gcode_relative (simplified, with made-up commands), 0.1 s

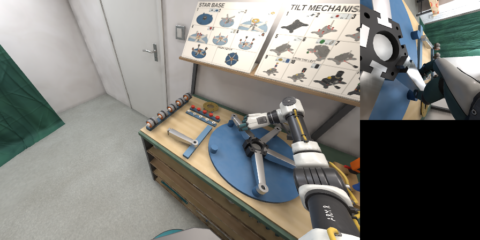R 549 -499 101, 58 7 -81, -6 100 4, 25, tips 12 27 124, 24 67 126, 7 67 125, -10 43 56, -22 42 51. Base. Head -13 35. Camera 138 -26 608, 72 -18 -67, -22 -98 2

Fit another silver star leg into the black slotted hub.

G91 G1 X0.1 Y0.3 Z-5.4 A0.1 B-0.2 C0.0 S10.2
